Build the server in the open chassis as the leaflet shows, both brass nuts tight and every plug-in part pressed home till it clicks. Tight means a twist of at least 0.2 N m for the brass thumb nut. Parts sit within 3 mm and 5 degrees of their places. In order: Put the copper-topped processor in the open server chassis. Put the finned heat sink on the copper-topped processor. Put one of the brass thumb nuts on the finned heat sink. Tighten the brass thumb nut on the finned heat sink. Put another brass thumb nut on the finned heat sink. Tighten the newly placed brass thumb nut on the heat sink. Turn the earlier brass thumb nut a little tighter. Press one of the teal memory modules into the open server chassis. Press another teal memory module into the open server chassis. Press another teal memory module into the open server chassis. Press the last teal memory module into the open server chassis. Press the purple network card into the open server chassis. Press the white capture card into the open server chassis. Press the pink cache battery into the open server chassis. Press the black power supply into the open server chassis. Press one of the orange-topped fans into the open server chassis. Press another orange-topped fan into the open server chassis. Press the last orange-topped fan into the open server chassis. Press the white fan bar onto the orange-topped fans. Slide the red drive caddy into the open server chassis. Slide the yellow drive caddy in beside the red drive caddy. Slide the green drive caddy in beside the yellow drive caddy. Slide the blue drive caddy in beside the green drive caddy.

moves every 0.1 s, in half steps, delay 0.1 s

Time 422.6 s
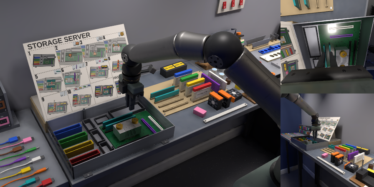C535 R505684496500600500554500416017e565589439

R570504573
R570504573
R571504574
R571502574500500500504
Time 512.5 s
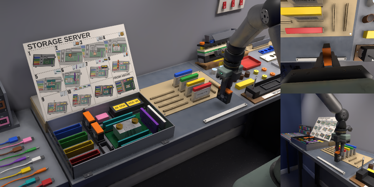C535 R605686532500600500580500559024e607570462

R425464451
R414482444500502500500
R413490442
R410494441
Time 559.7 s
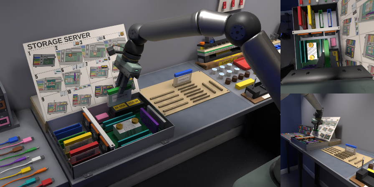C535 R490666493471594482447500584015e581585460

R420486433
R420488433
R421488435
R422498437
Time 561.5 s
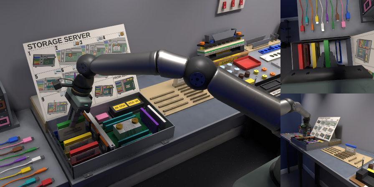C535 R451681461471594481446500584015e554613446

R500506500499500498500
R500508500
R500508500
R500508500
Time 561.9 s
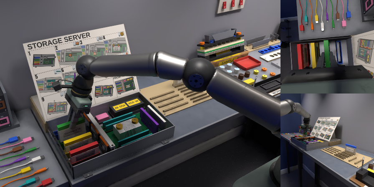C535 R451683461472594481446501584015e554615446

R500510500
R500512500
R502512499
R500514500
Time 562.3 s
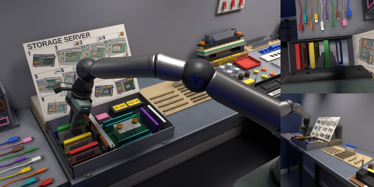C535 R451685461472594481446501584015e553615446

R500514500
R500516500
R501516502
R501518502
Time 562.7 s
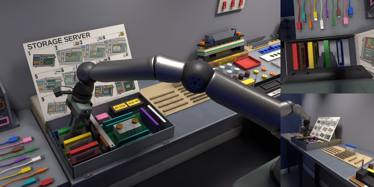C535 R451689461472594481446501584015e553617446

R502520499
R503526498
R503534498
R503542498
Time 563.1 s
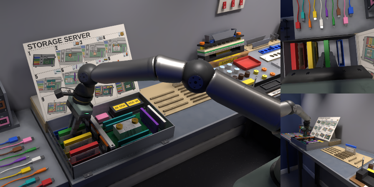C535 R451690461470594481447500585015e553617447

R503548498
R503550498
hold
hold
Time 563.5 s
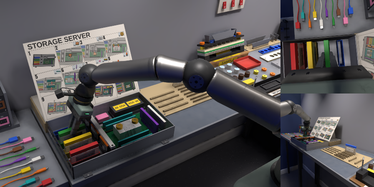C535 R451690461469593481447499585015e553616447

R503530498
R502512499
R502504499
R500498500500500496513
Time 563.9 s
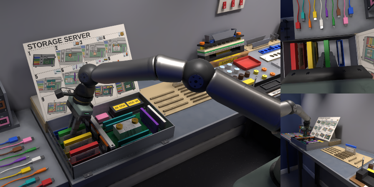C535 R451690461470593481447500584015e554616447

hold
R502498499
hold
hold
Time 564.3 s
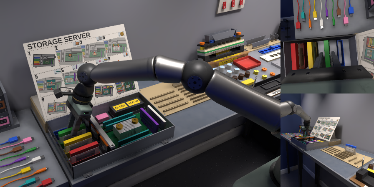C535 R451690461471594481447501585028e553617447

hold
R500480500
R502458503
R516442516
R531442530498500501500
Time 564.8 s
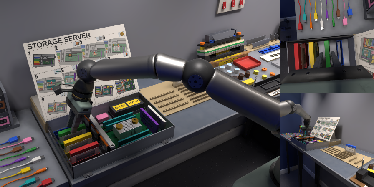C535 R452685462472594481446501584028e554615447

R551460549498500504500
R567484563498500504500
R573496571498500504500
R574500572498500504503e552454537
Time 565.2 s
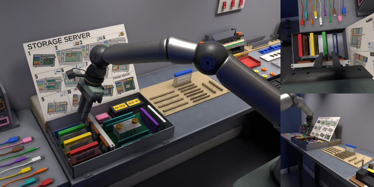C535 R462676472470593480447501585028e563602453

R575502570498500504500
R575502570498500504500
R574502572498500504500
R573500571498500504500
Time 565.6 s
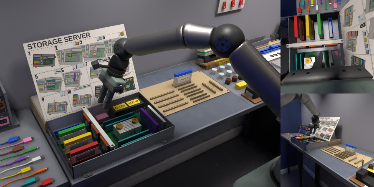C535 R479677488466592478447501585031e575593462

R575502570498500504500
R573502571498500504500
R573502571496500505500
R575502570
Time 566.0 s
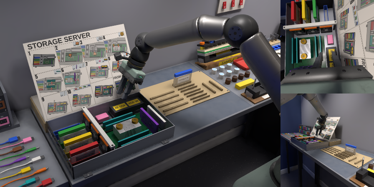C535 R496677504463590477447500585031e586589470

R576502571498500504500
R573502571498500504503
R573502571498500504500
R573502571498500504500e538510529
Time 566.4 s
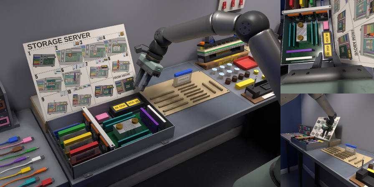C535 R513677520460588475447501585034e597589479

R573502571498500504500e536514530
R573500571498500504500e538518533
R575500570496500505500e538522533
R575502570498500504500
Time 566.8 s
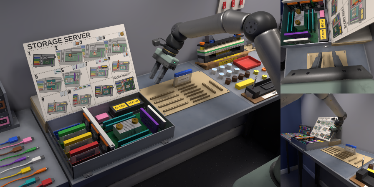C535 R529677536458586473447500585034e606592486

R573502571498500504500
R573502571498500504503
R574504572499500505500
R572502569499500505500
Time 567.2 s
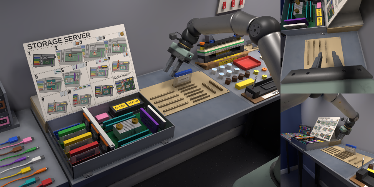C535 R546678552455584471447501585037e614599493

R566502561498500504500
R556504553
R538510538499500503500
R522516522
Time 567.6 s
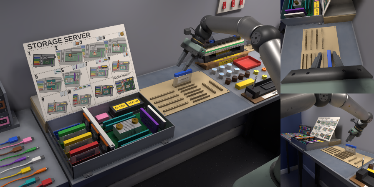C535 R561678566453583470446500584037e620610501

R509514508
R501506502
hold
hold
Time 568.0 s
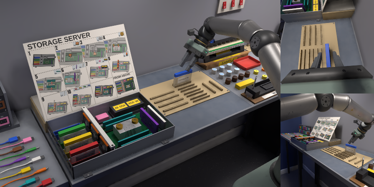C535 R564681568452582469446500584037e621615503

R500500500
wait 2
R500518500
R501536502
R501540502
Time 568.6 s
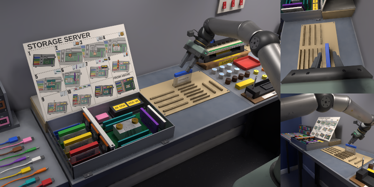C535 R564683568452582469446500584037e621615503

R501532502
R500518500
hold
hold
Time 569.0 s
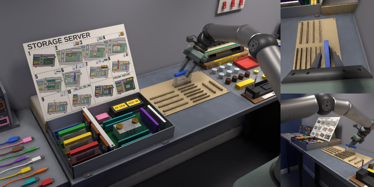C535 R564689569452582469446500584037e621618504

R500500500500500500463
hold
hold
hold
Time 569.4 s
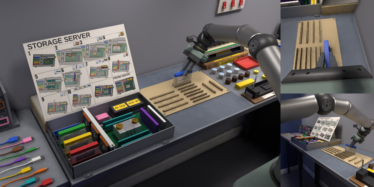C535 R564689569452582469446500584014e621618504

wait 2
R500480500
R498458497
R483442482
R466442465
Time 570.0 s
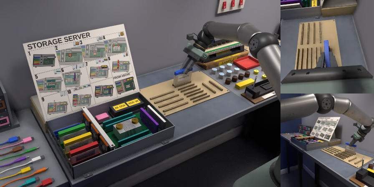C535 R564685568452582469446500584015e621616503

R447458445
R435476431
R427486427
R428486424
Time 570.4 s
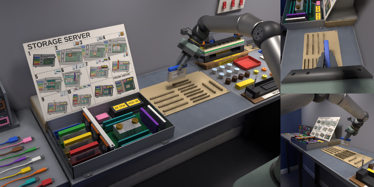C535 R553676557452582470447500585015e619602496

R429486426
R426486425e467462464
R426486425
R427486427
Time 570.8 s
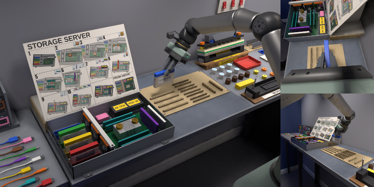C535 R536673540452582469447500584015e612592488

R427486429
R423488431
R420486431
R421486432
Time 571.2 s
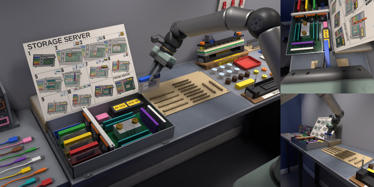C535 R519671524452582469446500584015e605587481

R421486435
R419486436
R417486437
R416488440
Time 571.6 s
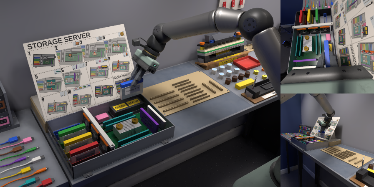C535 R501668509452582469446500584015e596586475

R415488441
R413486442
R412486445
R412488445
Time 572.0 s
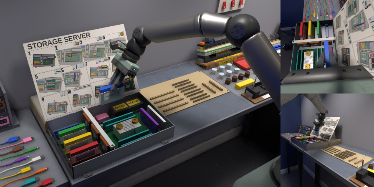C535 R482665495452582469446500584015e585590470

R412488445
R412488445
R414496448
R418508450
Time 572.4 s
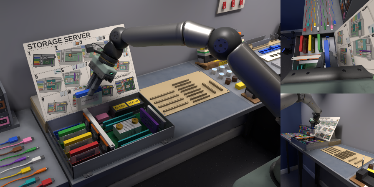C535 R462662483452582469446500584015e571599463

R433528460
R452544473
R468554484
R479558491
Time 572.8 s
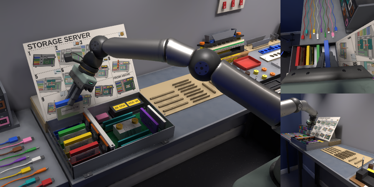C535 R447668474452582469446500584015e559615458

R489552497
R497540499
R500520500
R501506502
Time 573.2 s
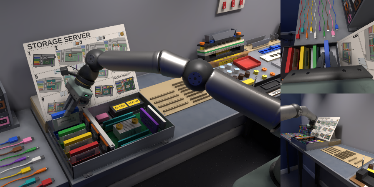C535 R444680473452582469446500584015e556622457

hold
hold
R500498500
hold
hold
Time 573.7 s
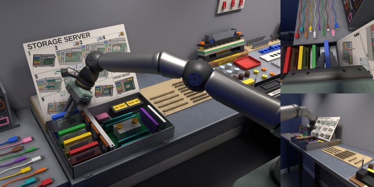C535 R444681473452582469446500584015e556622457

R500502500499500498500
R500506500
R500508500
R500506500
